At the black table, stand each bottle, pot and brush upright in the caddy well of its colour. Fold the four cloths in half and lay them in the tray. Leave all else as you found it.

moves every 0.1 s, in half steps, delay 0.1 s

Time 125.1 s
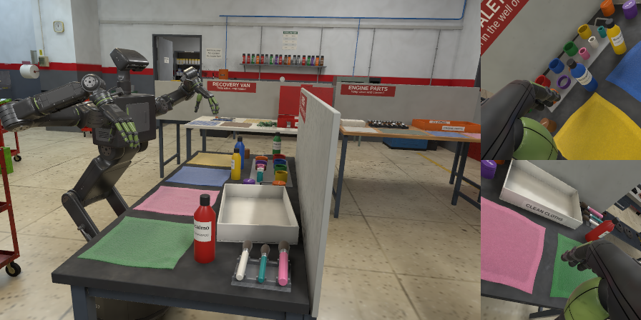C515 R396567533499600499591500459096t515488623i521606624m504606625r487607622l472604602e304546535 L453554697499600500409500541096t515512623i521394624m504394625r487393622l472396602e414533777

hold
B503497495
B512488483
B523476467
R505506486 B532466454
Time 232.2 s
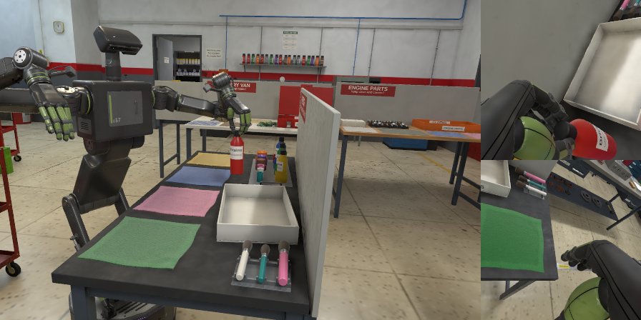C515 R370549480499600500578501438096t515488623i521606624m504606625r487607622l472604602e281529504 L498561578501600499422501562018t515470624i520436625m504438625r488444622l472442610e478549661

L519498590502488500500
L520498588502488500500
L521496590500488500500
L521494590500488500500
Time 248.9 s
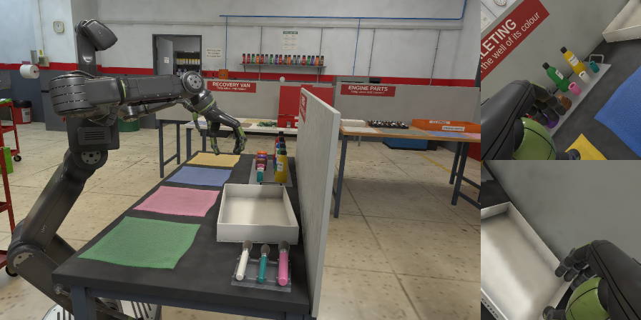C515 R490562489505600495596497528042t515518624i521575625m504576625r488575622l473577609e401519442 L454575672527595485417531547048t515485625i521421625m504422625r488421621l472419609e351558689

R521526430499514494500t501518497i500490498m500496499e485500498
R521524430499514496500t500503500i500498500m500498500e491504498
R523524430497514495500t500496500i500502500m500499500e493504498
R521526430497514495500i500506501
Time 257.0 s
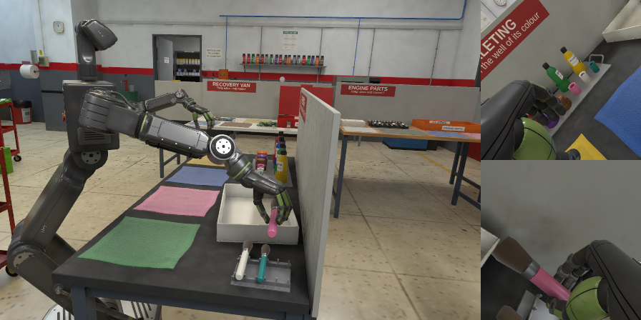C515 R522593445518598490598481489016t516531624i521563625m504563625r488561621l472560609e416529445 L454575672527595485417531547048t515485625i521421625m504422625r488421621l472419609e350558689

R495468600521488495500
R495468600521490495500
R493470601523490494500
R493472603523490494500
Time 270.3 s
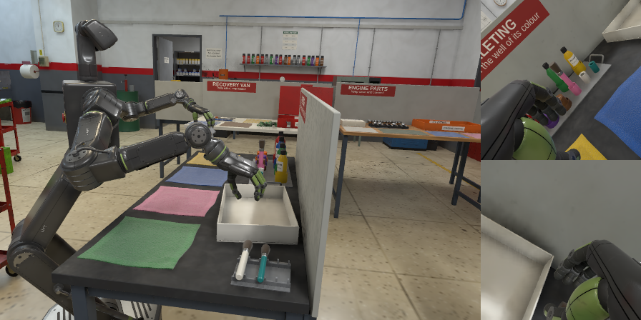C515 R505588463516598508599484496035t515522624i521571625m504572625r487573622l472575610e401564447 L454575672527595485417531547048t515485625i521421625m504422625r488421621l472419609e351558689

R484530415476512504500
R486530423476512504500
R489532435480510503500
R493534448486508502500
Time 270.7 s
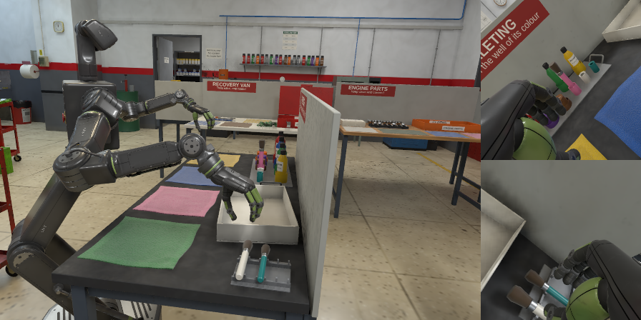C515 R502595444513599489598486489035t515522624i521571625m504572625r487573622l472575610e398565446 L454575672527595485417531547048t515485625i521421625m504422625r488421621l472419609e351558689

R497536464492504500500
R500536477496502499500
R502534485e501490496
R501528489e502480491
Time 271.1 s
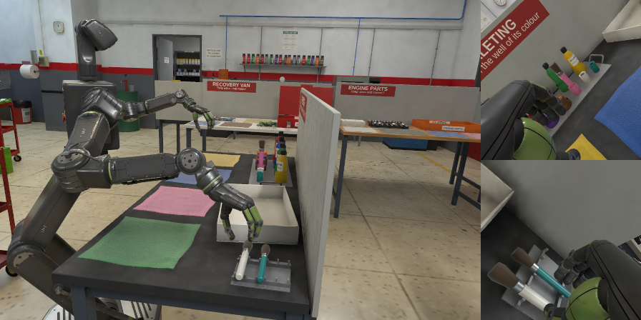C515 R501603435511598481598486487035t515522624i521571625m504572625r487573622l472575610e397565446 L454575672527595485417531547048t515485625i521421625m504422625r488421621l472419609e351558689

R500520494e503486495
R499512496
R500504498
hold
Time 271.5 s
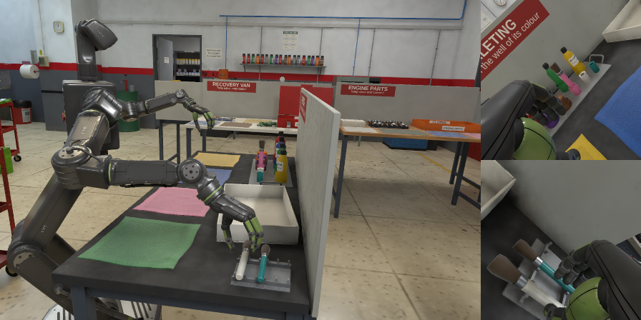C515 R502608433512598481598486487035t515522624i521571625m504572625r487573622l472575610e397563445 L454575672527595485417531547048t515485625i521421625m504422625r488421621l472419609e351558689

hold
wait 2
R497496503
R497496505
R497496505
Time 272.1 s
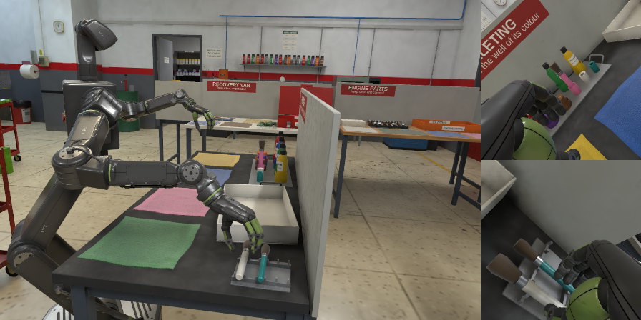C515 R502609433512598481598486487035t515522624i521571625m504572625r487573622l472575610e397563445 L454575672527595485417531547048t515485625i521421625m504422625r488421621l472419609e351558689

hold
hold
R498506500
R500514500
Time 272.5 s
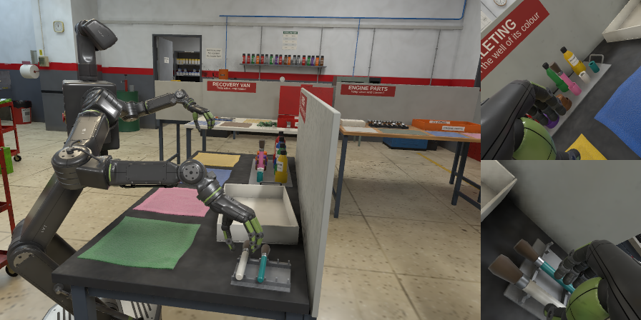C515 R502609433512598481598486487035t515522624i521571625m504572625r487573622l472575610e397563445 L454575672527595485417531547048t515485625i521421625m504422625r488421621l472419609e351558689

R500520498
R500520500
R500522500
R500520500e505492497
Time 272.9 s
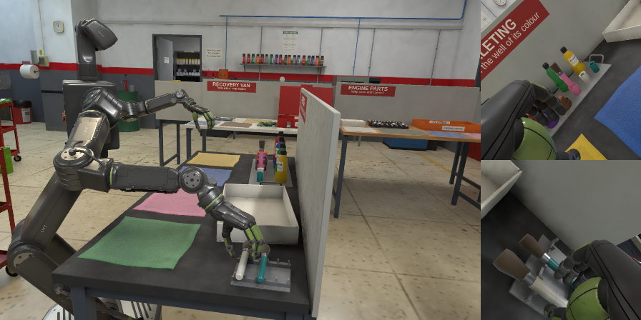C515 R502614433512598481598486487035t515522624i521571625m504572625r487573622l472575610e397564446 L454575672527595485417531547048t515485625i521421625m504422625r488421621l472419609e351558689

R498518500e505486495
R496514501e505486495
Re503494497
hold
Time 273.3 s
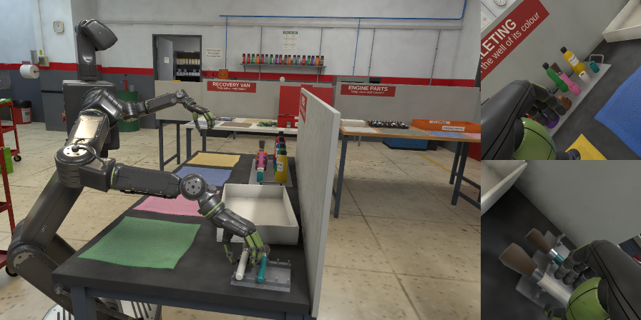C515 R502618433511598481598486487035t515522624i521571625m504572625r487573622l472575610e398562445 L454575672527595485417531547048t515485625i521421625m504422625r488421621l472419609e351558689

R498496500
hold
Rr500498500l500498500
Rt500505500i500497500m500499500
R496494501t500499500i500499500m500501500r500498500
Rt500505500i500497500m500498500
